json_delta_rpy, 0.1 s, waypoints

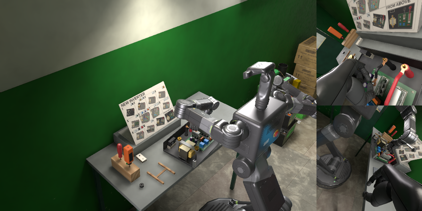R 140 -411 174, 0 0 -100, 26 97 0, 7, tips 15 31 124, 15 62 125, 6 43 74, -10 40 66, -21 39 60. L 380 10 101, -8 -1 -100, -41 -91 4, 0, tips 18 -35 107, 19 -53 108, 7 -44 67, -10 -42 59, -21 -40 54. Base. Camera -532 1252 1375, 59 -57 -57, -70 -71 -1

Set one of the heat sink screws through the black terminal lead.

{"right": {"position": {"x": 0.0, "y": 0.1, "z": 0.0}, "thumb": {"thumb_x": 0.0, "thumb_y": -0.3, "thumb_z": 0.0}, "index": {"index_x": -0.1, "index_y": 0.3, "index_z": 0.0}, "middle": {"middle_x": -0.1, "middle_y": 0.1, "middle_z": 0.2}, "ring": {"ring_x": -0.1, "ring_y": 0.6, "ring_z": -0.5}, "little": {"little_x": -0.5, "little_y": -0.2, "little_z": -0.8}}, "left": {"position": {"x": 0.1, "y": -0.2, "z": -0.7}, "rotation": {"roll": -0.1, "pitch": 0.3, "yaw": 0.0}, "thumb": {"thumb_x": 0.4, "thumb_y": -3.4, "thumb_z": -1.5}, "index": {"index_x": 0.6, "index_y": 3.5, "index_z": -2.0}, "middle": {"middle_x": 0.0, "middle_y": 0.0, "middle_z": 0.1}, "ring": {"ring_x": -0.5, "ring_y": 0.6, "ring_z": -0.4}, "little": {"little_x": 0.3, "little_y": -0.3, "little_z": -0.2}}, "base": {"forward": -0.1, "left": 0.0, "turn_left": 0.0}}
